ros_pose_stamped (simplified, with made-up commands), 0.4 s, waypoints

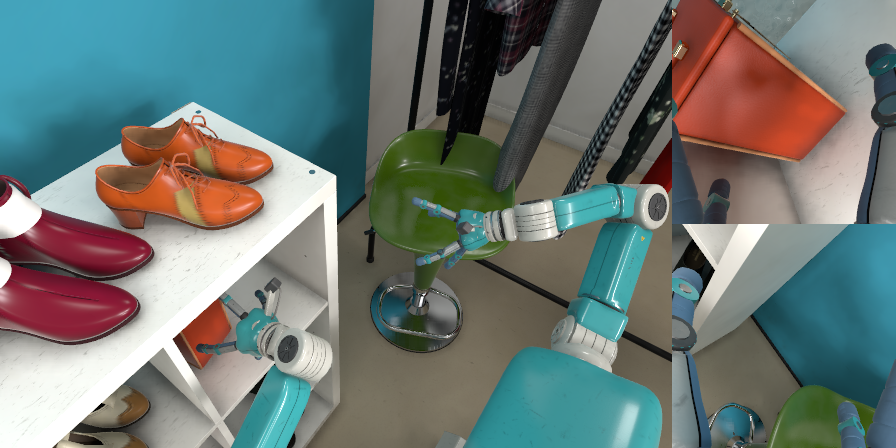R 461 -239 182, 81 32 -49, 34 -94 -5, 126, tips 0 -73 123, 96 0 108, 0 72 123, -96 0 108. L 656 148 158, 88 0 -47, -1 -100 -1, 126, tips 0 73 123, 96 0 108, 0 -73 123, -96 0 108. Camera 237 348 898, 42 -52 -75, -79 -62 -1
right_pose: {position: {x: 0.4608, y: -0.2386, z: 0.1817}, orientation: {x: -0.852, y: -0.140, z: -0.493, w: 0.108}}
right_gripper: {position: 0.1261}
right_thumb: {thumb_x: 0.0000, thumb_y: -0.0726, thumb_z: 0.1232}
right_index: {index_x: 0.0962, index_y: 0.0000, index_z: 0.1083}
right_middle: {middle_x: 0.0000, middle_y: 0.0724, middle_z: 0.1233}
right_ring: {ring_x: -0.0962, ring_y: 0.0000, ring_z: 0.1083}
left_pose: {position: {x: 0.6565, y: 0.1475, z: 0.1584}, orientation: {x: -0.856, y: 0.006, z: -0.516, w: 0.002}}
left_gripper: {position: 0.1261}
left_thumb: {thumb_x: 0.0000, thumb_y: 0.0726, thumb_z: 0.1232}
left_index: {index_x: 0.0965, index_y: 0.0000, index_z: 0.1084}
left_middle: {middle_x: 0.0000, middle_y: -0.0728, middle_z: 0.1231}
left_ring: {ring_x: -0.0965, ring_y: 0.0000, ring_z: 0.1084}

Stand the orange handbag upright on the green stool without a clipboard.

right_pose: {position: {x: 0.4740, y: -0.2043, z: 0.1891}, orientation: {x: -0.833, y: -0.204, z: -0.503, w: 0.102}}
right_thumb: {thumb_x: 0.0000, thumb_y: -0.0725, thumb_z: 0.1232}
right_index: {index_x: 0.0954, index_y: 0.0000, index_z: 0.1091}
right_ring: {ring_x: -0.0954, ring_y: 0.0000, ring_z: 0.1091}
left_pose: {position: {x: 0.6738, y: 0.1504, z: 0.1580}, orientation: {x: -0.824, y: -0.127, z: -0.545, w: 0.088}}
left_thumb: {thumb_x: 0.0000, thumb_y: 0.0727, thumb_z: 0.1231}
left_index: {index_x: 0.0965, index_y: 0.0000, index_z: 0.1086}
left_ring: {ring_x: -0.0965, ring_y: 0.0000, ring_z: 0.1086}
